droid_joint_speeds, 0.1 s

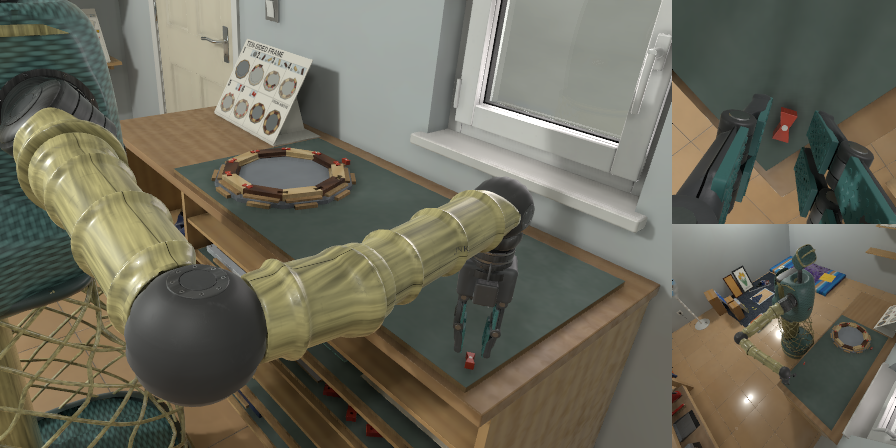R joints 129 92 47 106 -92 -87 -28, 562 -656 66, 0 0 -100, 67 -74 0, 30. Torso joints 612. Base. Camera -25 -1106 625, 50 73 -46, 84 -54 5

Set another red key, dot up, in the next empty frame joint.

[0.00, 0.00, 0.00, 0.01, 0.00, -0.01, 0.01, 0.73, 0.000, 0.000, 0.000, 0.00]
